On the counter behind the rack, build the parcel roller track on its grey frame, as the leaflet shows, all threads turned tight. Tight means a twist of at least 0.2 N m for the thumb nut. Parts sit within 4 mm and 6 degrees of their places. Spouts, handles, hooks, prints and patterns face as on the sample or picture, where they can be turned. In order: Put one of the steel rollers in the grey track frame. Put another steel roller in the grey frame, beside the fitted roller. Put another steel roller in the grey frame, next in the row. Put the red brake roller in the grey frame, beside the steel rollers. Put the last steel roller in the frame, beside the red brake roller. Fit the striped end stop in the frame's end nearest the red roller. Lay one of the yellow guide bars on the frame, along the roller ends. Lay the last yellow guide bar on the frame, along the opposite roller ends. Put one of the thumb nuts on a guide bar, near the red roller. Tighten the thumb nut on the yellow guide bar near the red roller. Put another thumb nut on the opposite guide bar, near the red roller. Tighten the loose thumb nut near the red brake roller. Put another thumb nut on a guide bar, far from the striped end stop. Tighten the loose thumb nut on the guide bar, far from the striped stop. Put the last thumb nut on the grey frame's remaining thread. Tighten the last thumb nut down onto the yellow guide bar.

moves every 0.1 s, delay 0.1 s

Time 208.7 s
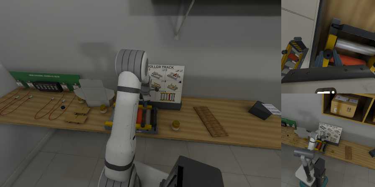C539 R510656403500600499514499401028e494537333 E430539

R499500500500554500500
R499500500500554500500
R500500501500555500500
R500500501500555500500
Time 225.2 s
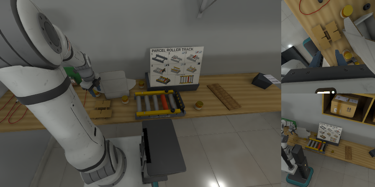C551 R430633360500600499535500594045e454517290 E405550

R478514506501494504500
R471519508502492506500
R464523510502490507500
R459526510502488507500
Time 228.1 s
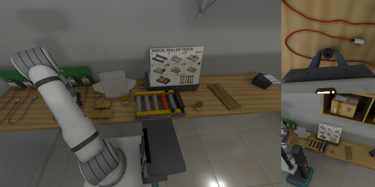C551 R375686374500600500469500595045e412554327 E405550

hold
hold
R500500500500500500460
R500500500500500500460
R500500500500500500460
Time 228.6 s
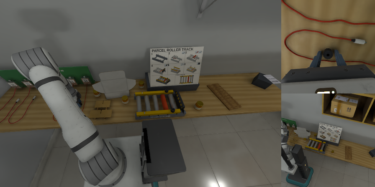C551 R375686374500600500469500595037e412555327 E405550

hold
hold
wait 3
R500492500
R501484499500498500500
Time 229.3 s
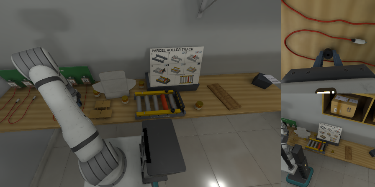C551 R375686374500600500469500595028e412555327 E405550

R509476497500492500500
R519473495500485500500
R528478493499477500500
R534485491499471500500
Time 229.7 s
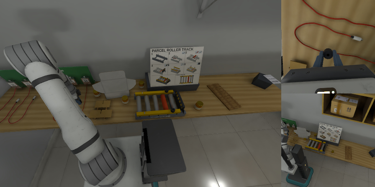C551 R381676372500600500453500588028e417547324 E405550

R537489490500469500500
R539490489500469500500
R539491489500469500500
R539492490500469499500
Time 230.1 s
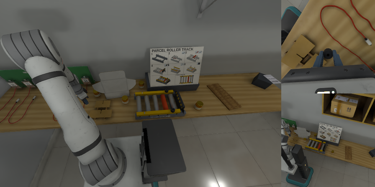C551 R397671368499600500419499558028e426538320 E405550

R540492491500469499500
R541492491500469499500
R540493492500469500500
R540493492500469500500
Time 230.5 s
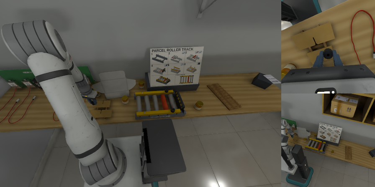C551 R415667364499600500401499515028e436532316 E405550

R540493492500469499500
R540493492500469499500
R540494493500469499500
R539494493500470499500
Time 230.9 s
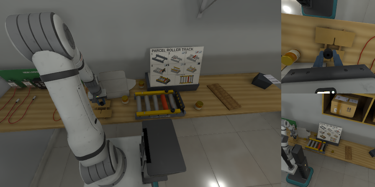C551 R432664360499600499405499468028e446527312 E405550

R539494493500470499500
R539493492500470500500
R538493492500470500500
R537494493500471499500
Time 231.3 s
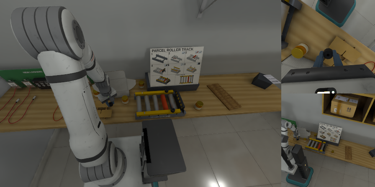C551 R449661357499600499429499430028e455524308 E405550

R537494493500471499500
R537494493500471499500
R537494492500471499500
R537494492500472500500
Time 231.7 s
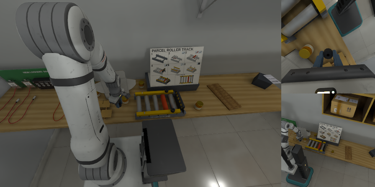C551 R466659353500600499465499406028e463521304 E405550

R536494492500472500500
R536494493500472499500
R536494493501472499500
R536494492500472499500
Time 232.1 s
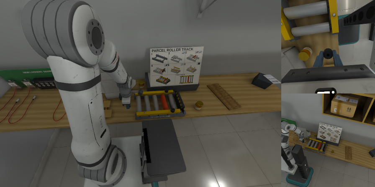C551 R482656350500600499507499400028e470520300 E405550

R536494491500471499500
R536494492500472499500
R534494493500473500500
R531495493500475500500
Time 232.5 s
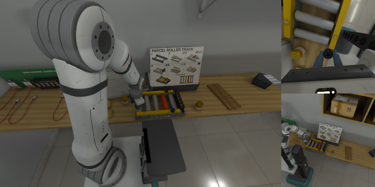C551 R497654346500600500547500412028e475519296 E405550

R525496494500480499500
R518497496500486499500
R510498498500492499500
R505499499500496500500
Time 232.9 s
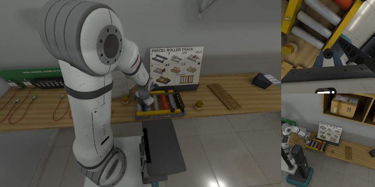C551 R507652344500600500569500428028e479519294 E405550

R502499500500498500500
hold
hold
hold
R499507500
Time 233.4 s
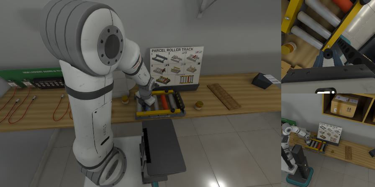C551 R508652344500600500571500429028e479519294 E405550

R499515499
R500524499
R500529499
R500524500
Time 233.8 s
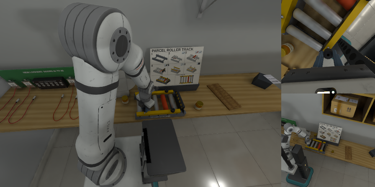C551 R508658343500600500571500429028e482521299 E405550

R500517500
R499510499
R499506500500504500500
R500503500500523500500
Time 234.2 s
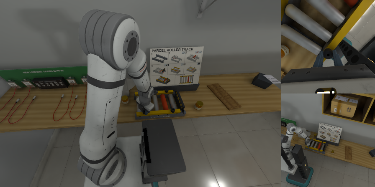C551 R508666343500600500571500429028e486525305 E405550

R500502500500543500500
R500502500500552500500
R500502500500554500500
R500502500500555500500
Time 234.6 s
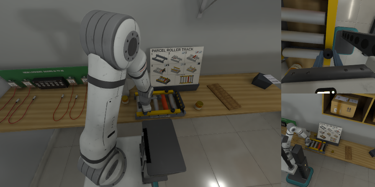C551 R508667343500600500515499401028e486525306 E405550

R500502500500555500500
R500502499500555500500
R500502499500555500500
R500502499501555500500
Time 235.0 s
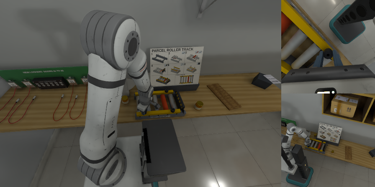C551 R508667343500600499438499422028e486525306 E405550

R500502499501555500500
R500502499500555499500
R499502499500555499500
R499502499501555499500
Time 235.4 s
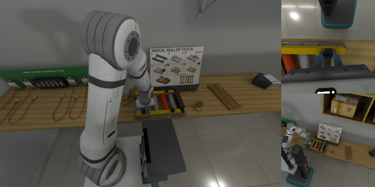C551 R508667344500600499400500492028e486525306 E405550

R499502499501555499500
R499502499500556499500
R499502499500556499500
R499502499500555499500
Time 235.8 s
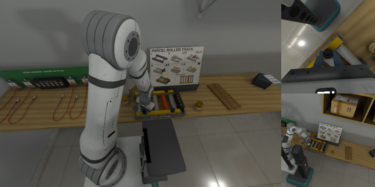C551 R508667344500600499427500568028e486525306 E405550

R499502499500555499500
R499502499500555499500
R499502499500555499500
R499502499500555499500
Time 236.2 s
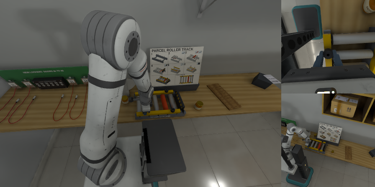C551 R508667343500600499500501600028e486525306 E405550

R499503500500555499500
R499503500500555499500
R499503500500555499500
R499503500500555499500
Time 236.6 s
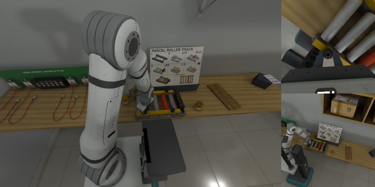C551 R508667343500600500573501568028e486525306 E405550

R499503500500555499500
R499503500500555499500
R499503500500551499500
R499503500500532499500
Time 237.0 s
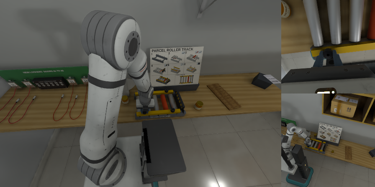C551 R508667343500600500600500493028e486525306 E405550

R499502500500512499500
hold
hold
R499502500500500499510
R499502500500500499509
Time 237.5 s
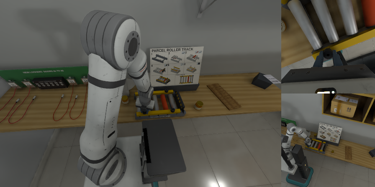C551 R508667343500600500597500475028e486525306 E405550

hold
hold
R501500500500496500500
R501500500500477500500
